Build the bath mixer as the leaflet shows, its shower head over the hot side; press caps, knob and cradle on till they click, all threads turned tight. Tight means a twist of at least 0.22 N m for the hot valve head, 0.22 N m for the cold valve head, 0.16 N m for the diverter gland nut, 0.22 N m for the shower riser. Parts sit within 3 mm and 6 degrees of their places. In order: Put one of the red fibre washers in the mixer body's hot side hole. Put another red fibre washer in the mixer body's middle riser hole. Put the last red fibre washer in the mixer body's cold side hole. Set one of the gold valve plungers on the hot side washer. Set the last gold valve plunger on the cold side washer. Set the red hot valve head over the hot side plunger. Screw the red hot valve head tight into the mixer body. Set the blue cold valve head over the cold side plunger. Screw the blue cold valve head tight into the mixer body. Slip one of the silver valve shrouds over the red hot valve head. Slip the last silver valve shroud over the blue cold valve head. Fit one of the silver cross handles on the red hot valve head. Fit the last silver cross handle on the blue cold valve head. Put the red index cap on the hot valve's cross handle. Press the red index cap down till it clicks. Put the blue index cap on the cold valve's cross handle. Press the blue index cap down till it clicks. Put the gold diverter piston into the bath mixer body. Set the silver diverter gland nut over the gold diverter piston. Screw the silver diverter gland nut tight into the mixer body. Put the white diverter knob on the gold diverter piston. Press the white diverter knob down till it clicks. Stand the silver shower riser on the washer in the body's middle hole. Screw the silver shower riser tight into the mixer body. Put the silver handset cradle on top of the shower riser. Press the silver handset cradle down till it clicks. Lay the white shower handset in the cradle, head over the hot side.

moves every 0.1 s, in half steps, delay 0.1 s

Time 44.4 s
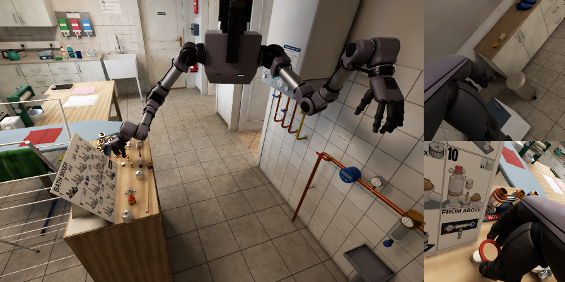C535 R367682478500600500414500552031t514521625i522568626m505567625r488541558l473539553e408617545 L629576393500600500502500600096t515512623i526395624m505394625r484394622l460398603e618593463

R424490584500522500500
R424492582500522500500
R424492582500522500500
R424494584502522499500
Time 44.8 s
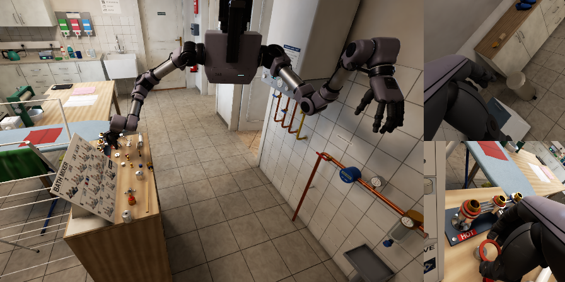C535 R353680493500600499423500563031t514521625i522568626m505567625r488542558l473539553e397600550 L629576393500600500502500600096t515512623i526395624m505394625r484394622l460398603e618593463

R426494583502522499500
R426496585500522500500
R424496582500522500500
R424498582500522500500
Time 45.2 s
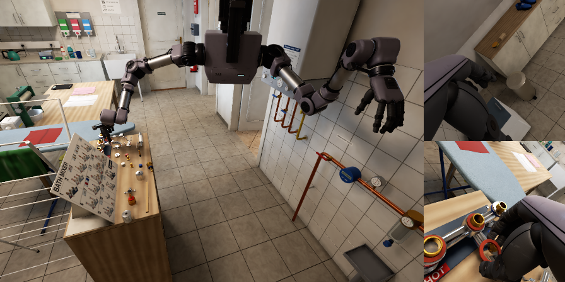C535 R337679511500600500434500575031t514521625i522568626m505567625r488542558l473539553e388581549 L629576393500600500502500600096t515512623i526395624m505394625r484394622l460398603e618593463

R426498581500520500500
R429498579502520500500
R443500564502516500500
R462502546502512500500
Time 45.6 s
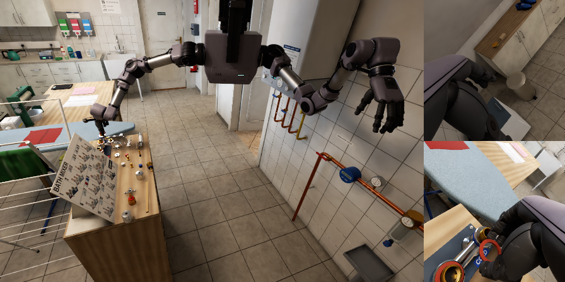C535 R320679530501600500448501585031t514521625i522568626m505567625r488542558l473539553e389585549 L629576393500600500502500600096t515512623i526395624m505394625r484394622l460398603e618593463

R480500524
hold
hold
hold
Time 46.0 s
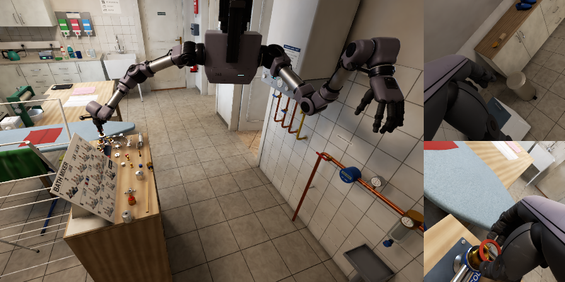C535 R316679534500600500451500587031t514521625i522568626m505567625r488542558l473539553e390588549 L629576393500600500502500600096t515512623i526395624m505394625r484394622l460398603e618593463

R502514500498502501500
R501526502495502503500
R502530500495500503500
R498522500
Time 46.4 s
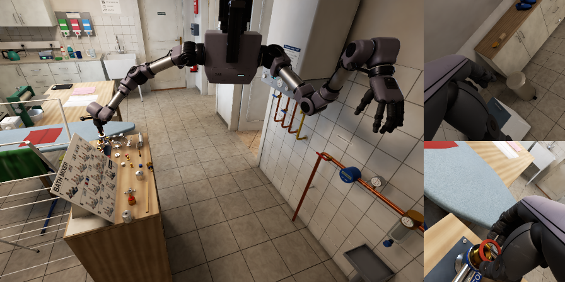C535 R316682534499600498452501587031t514521625i522568626m505567625r488542558l473539553e393593549 L629576393500600500502500600096t515512623i526395624m505394625r484394622l460398603e618593463

R498520500
R500518500
R502514500
hold
